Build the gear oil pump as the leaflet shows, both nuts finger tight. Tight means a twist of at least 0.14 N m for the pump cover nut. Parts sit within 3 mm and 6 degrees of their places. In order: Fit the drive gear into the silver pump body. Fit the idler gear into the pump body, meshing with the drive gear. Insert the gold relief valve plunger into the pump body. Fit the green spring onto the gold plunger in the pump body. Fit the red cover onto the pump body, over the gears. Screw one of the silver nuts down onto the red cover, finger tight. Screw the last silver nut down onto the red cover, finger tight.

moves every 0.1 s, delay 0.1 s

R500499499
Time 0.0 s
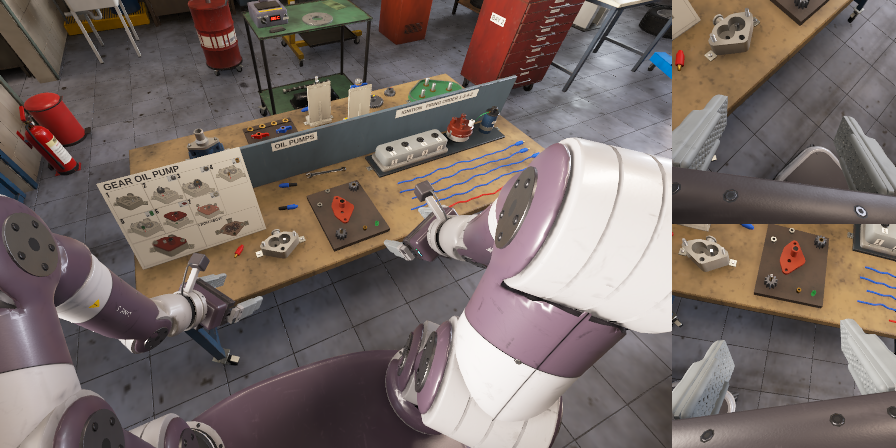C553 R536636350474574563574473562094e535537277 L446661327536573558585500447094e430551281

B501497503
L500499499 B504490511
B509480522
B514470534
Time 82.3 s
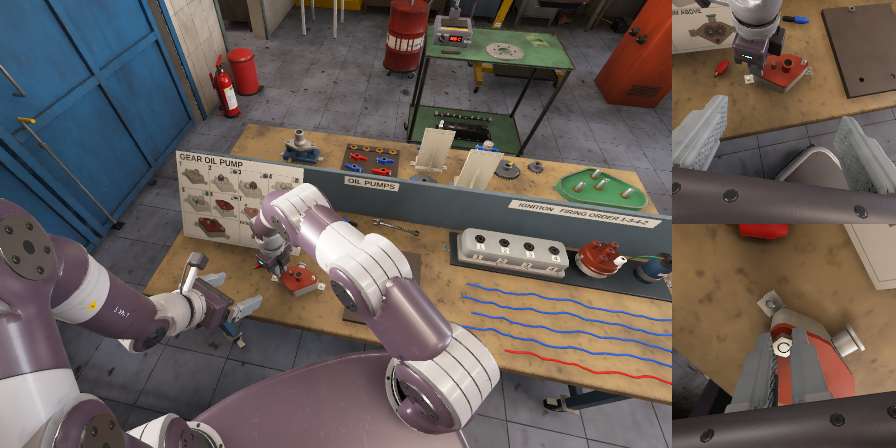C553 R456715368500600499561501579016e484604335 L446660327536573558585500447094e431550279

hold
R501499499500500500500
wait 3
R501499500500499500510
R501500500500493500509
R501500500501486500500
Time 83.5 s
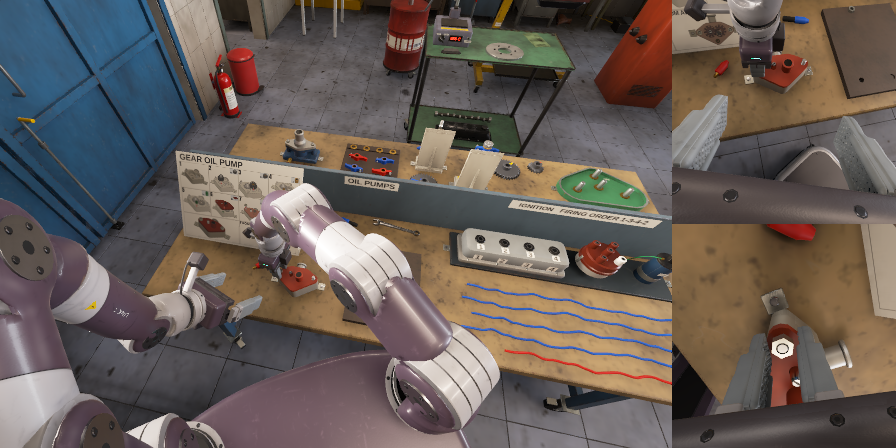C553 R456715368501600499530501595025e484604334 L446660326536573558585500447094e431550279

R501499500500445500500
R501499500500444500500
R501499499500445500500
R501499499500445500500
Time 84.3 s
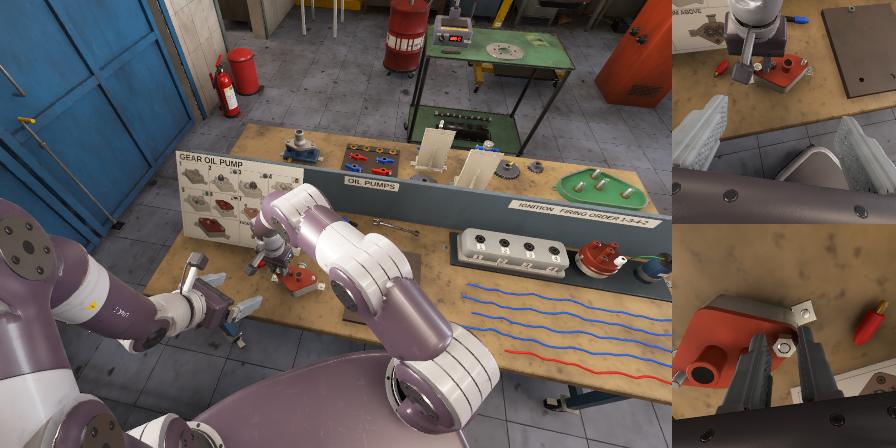C553 R456715368500600499404501529025e484604334 L446660326536573558585500447094e431550279

R501499499500445500500
R501499500500445500500
R501499500500444500500
R501500499500444500500
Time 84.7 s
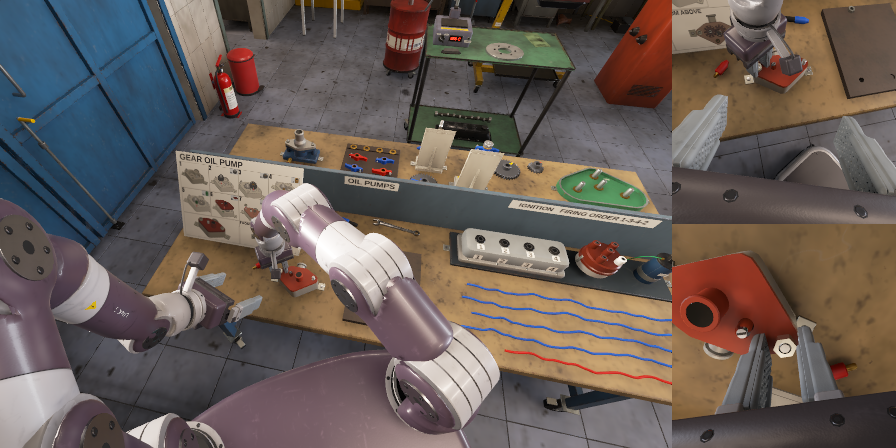C553 R456715368500600499412500452025e484604334 L446660326536573558585500447094e431550279

R501500499500445500500
R501499499500445500500
R501499499500445500500
R501499499500444500500
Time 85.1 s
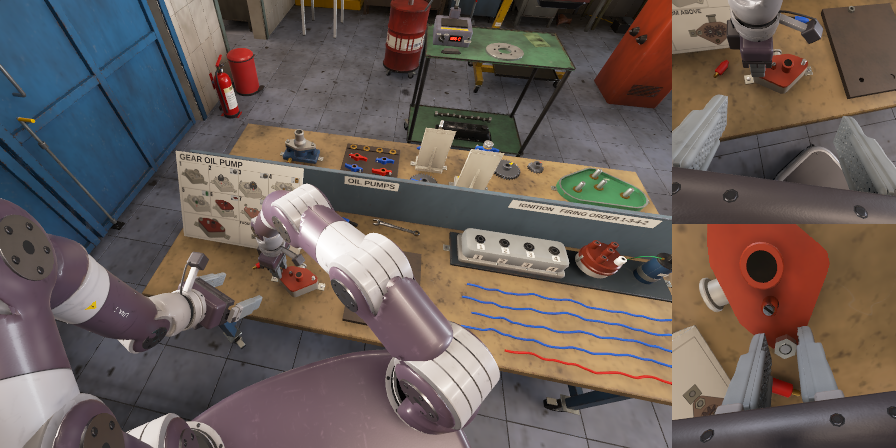C553 R456715368500600499484499401025e485604334 L446660326536573558585500447094e431550279

R501499499500444500500
R500499499501445500500
R500499499501445500500
R501499499500444500500
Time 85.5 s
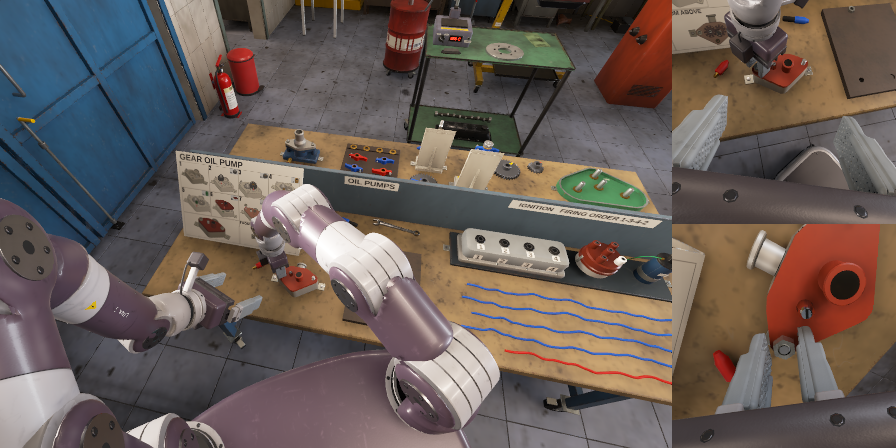C553 R455715368500600499560499420025e484604334 L446660326536573558585500447094e431550279

R501498500500444500500
R501499500500448500500
R501499499500467500500
R501499499500487500500
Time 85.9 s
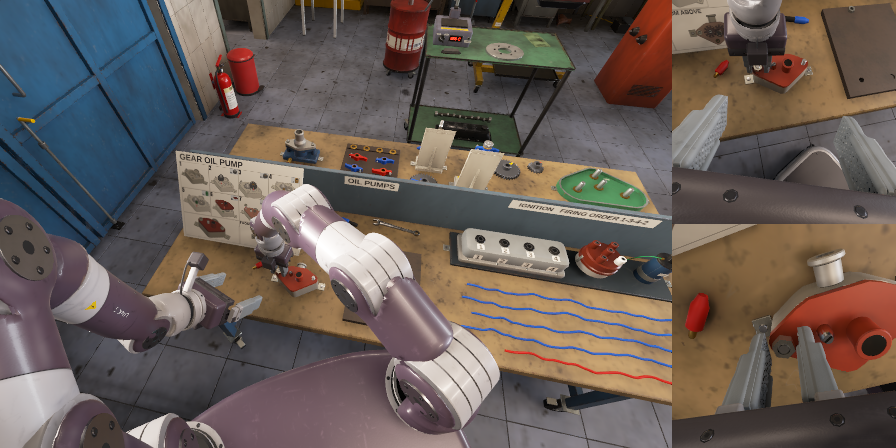C553 R455715368501600499597499476025e484604334 L446660326536573558585500447094e431550279

hold
hold
R501499499500506501484
R501499499500514501500
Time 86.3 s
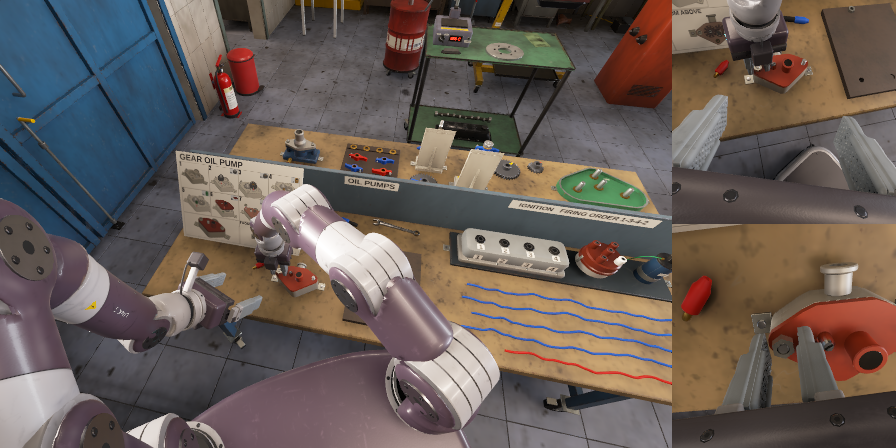C553 R456715368501600499599499488025e484604334 L446660326536573558585500447094e431550279

R501499499500526500500
R501499499500538500500
R501500499500547500500
R501500499500552500500
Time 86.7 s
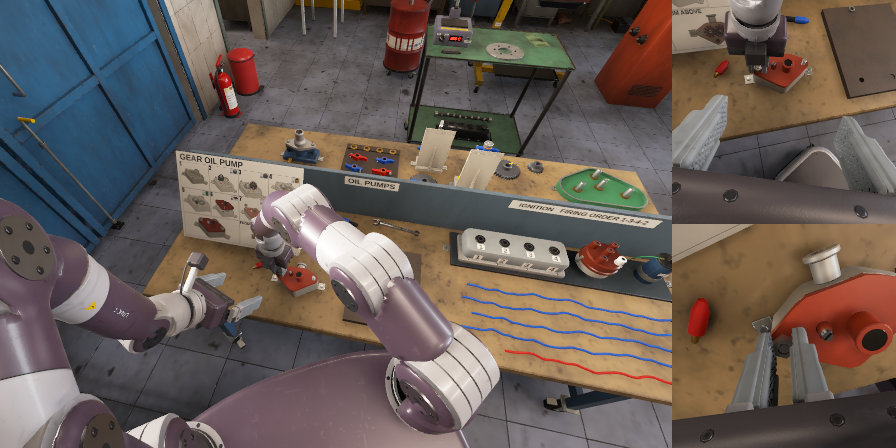C553 R456715368500600499589500454016e485604334 L446660326536573558585500447094e431550279

R501500499500555500500
R501500499500556500500
R501500500500555500500
R501500500499555500500
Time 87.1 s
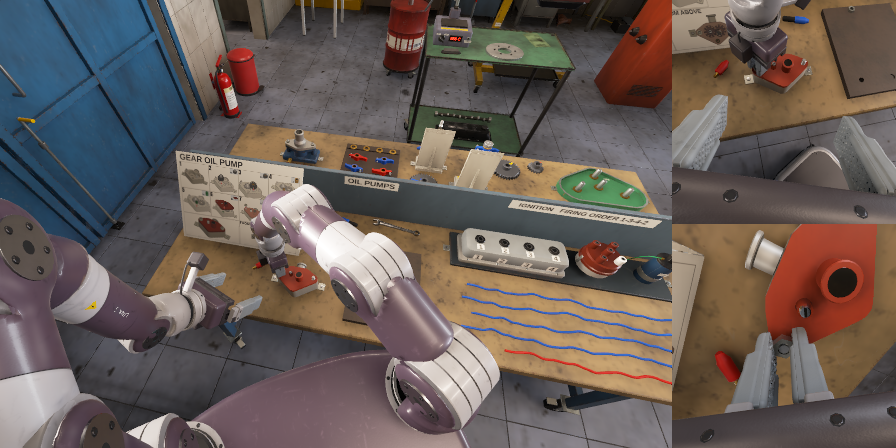C553 R456715368500600499522499402016e484604334 L446660326536573558585500447094e431550279

R501500500500556500500
R501500500500556500500
R501500500500556500500
R501500500500555500500
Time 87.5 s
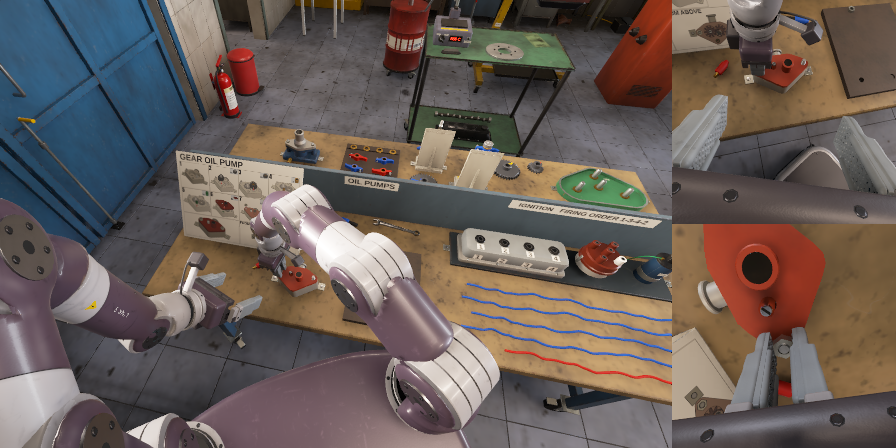C553 R456715368500600499445499417016e485604334 L446660327536573558585500447094e431550279

R501500500500555500500
R501500500500556500500
R501500500500556500500
R501500500500556500500
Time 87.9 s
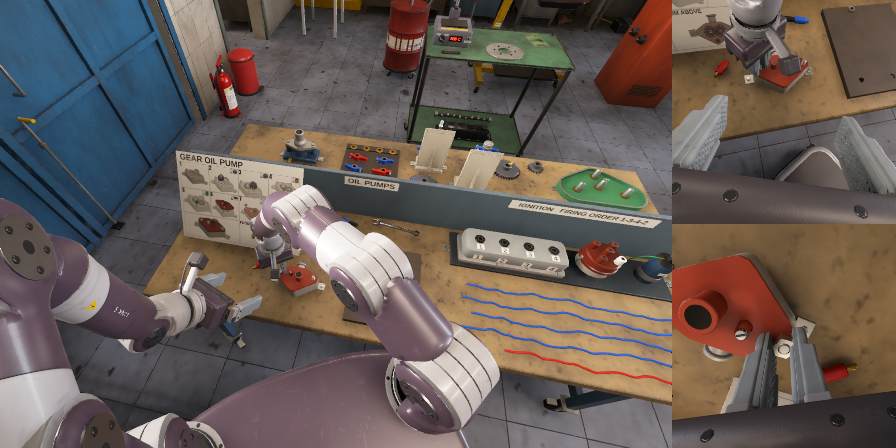C553 R455715368500600499402500482016e485604334 L446660327536573558585500447094e431550279

R501500500500556500500
R501500501500556500500
R502500500500555500500
R502500500500555500500
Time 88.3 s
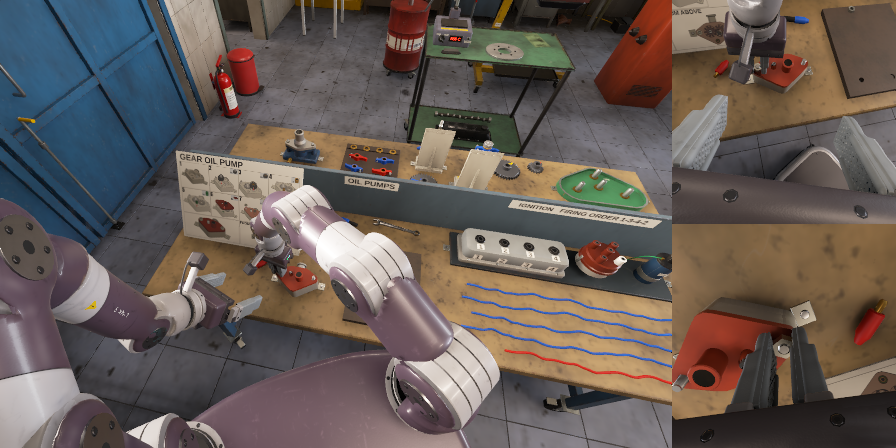C553 R455715368500600499413501550016e485604334 L446660327536573558585500447094e431550279

R502500500500555500500
R502500500500555499500
R502500500500555499500
R502500500500556500500
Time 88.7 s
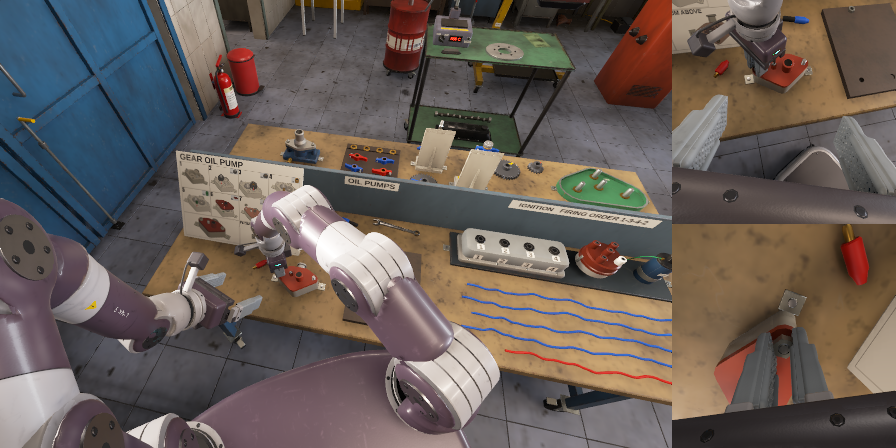C553 R455715368500600499485501599016e485605334 L446660327536573558585500447094e431550279

R502499500500556500500
R502499500500552500500
R502499500500533500500
R502499500500513499500
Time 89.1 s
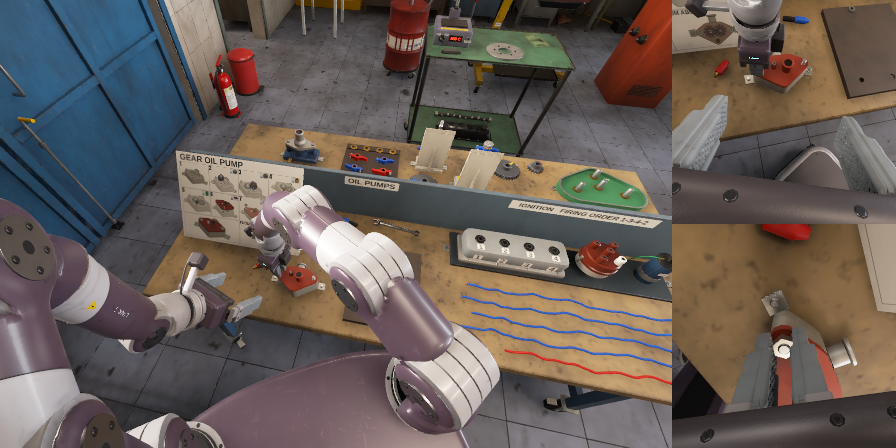C553 R455715368500600499551501586016e485604334 L446660326536573558585500447094e431550279

hold
hold
R502499500501493500510
R502499500501486500509
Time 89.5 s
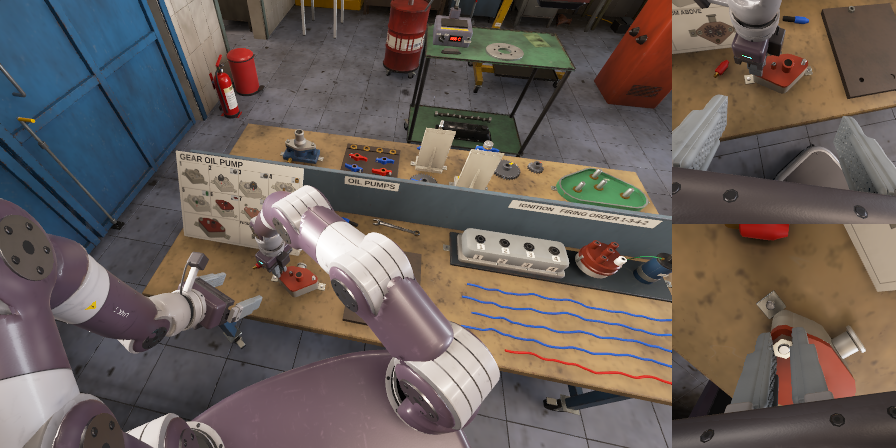C553 R455715368500600499561501579016e485605334 L446660326536573558585500447094e431550279

R501499499500474500500
R501499499500462500500
R501499499500452500500
R501499499500447500500
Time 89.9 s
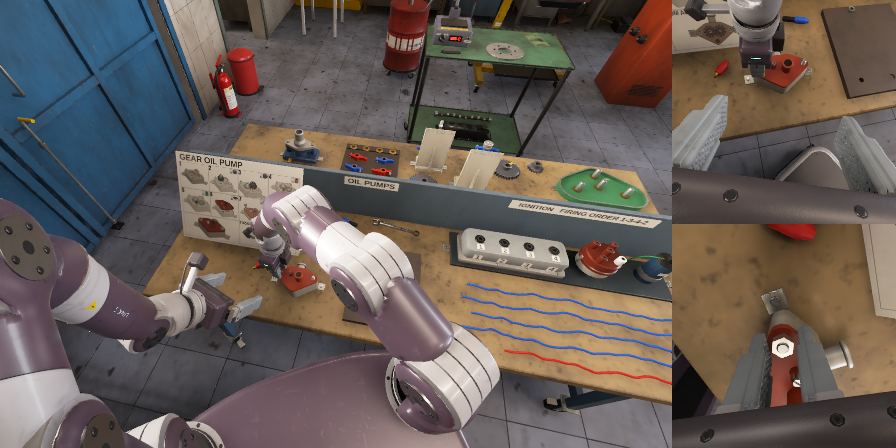C553 R455716368500600499530501595025e485605334 L446660326536573558585500447094e431550279

R500499499500446500500
R500499499500445500500
R501499500500445500500
R501499500500444501500
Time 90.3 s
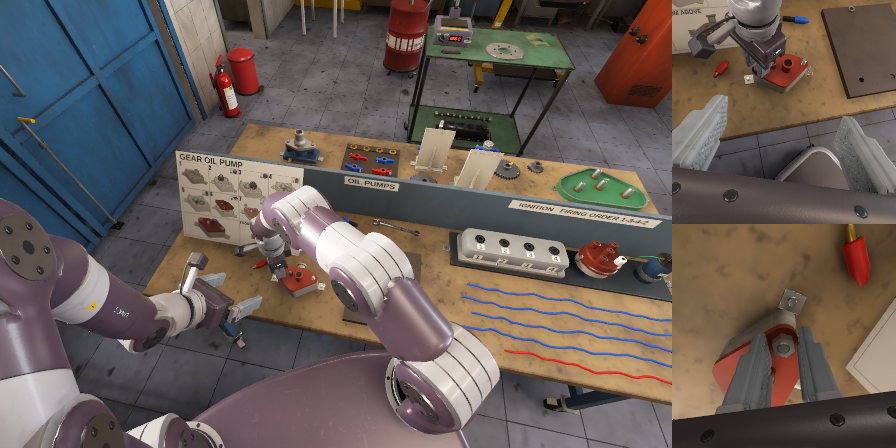C553 R455715367501600499446501584025e485605334 L446660326536573558585500447094e431550279

R501499499500444501500
R501499499500445500500
R501499499500445500500
R501499499500444500500e498499503 Le500500500
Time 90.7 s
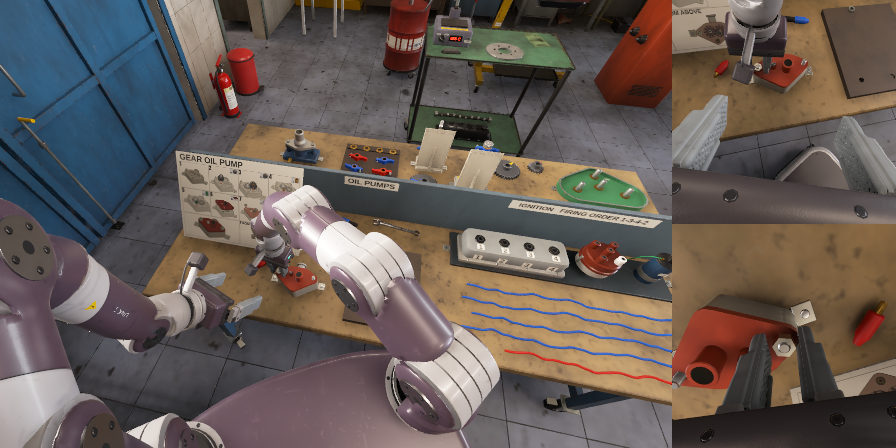C553 R455715368500600499402500519025e485605334 L446660326536573558585500447094e431550279

R501499499500445500500
R501500499500445500500
R500499500500445500500
R501499500500444500500
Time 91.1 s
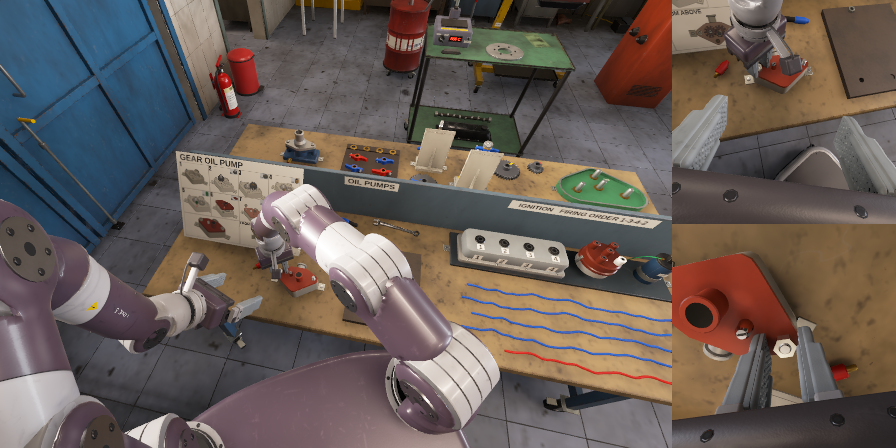C553 R456716368500600499418500443025e484604334 L446660326536573558585500447094e431550279

R501499499500444500500
R501499499500445500500
R501499499501445500500
R501499499500445501500
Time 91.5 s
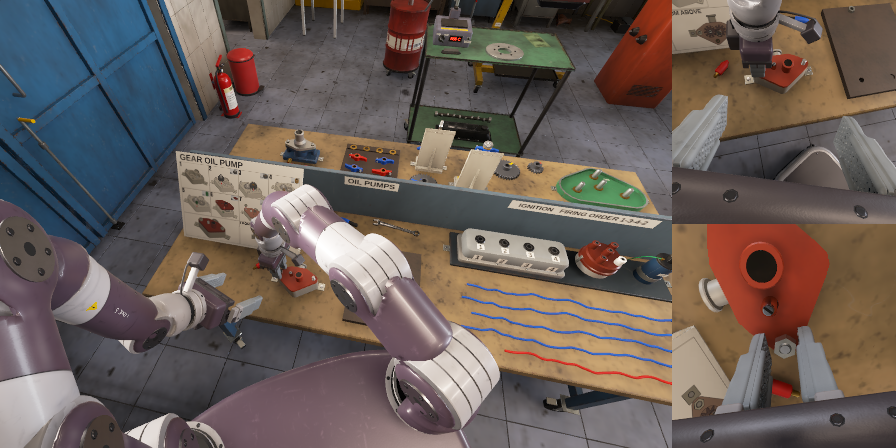C553 R455716368501600499474499403025e484605334 L446660326536573558585500447094e431550279

R501499499500444500500
R501499500500444500500
R501499499500445500500
R501499499500445500500
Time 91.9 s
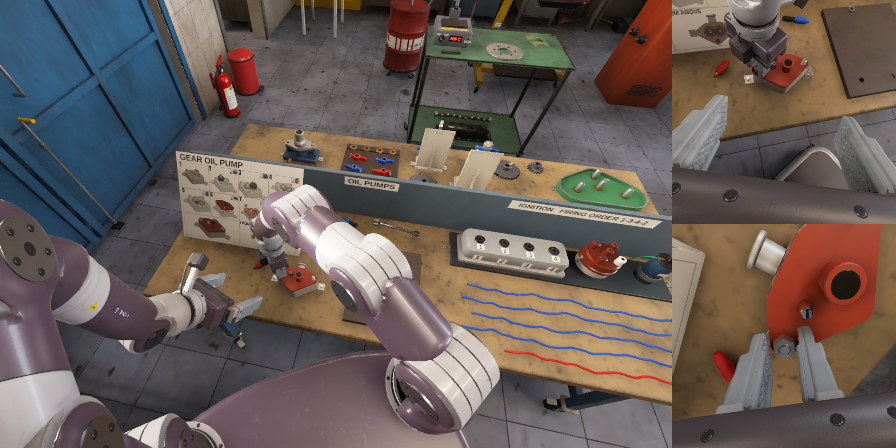C553 R456716368501600499552499414025e484605334 L446660326536573558585500447094e431550279

R501499499500444501500
R500499499500448501500
R501499500501467500500
R501499500501487500500
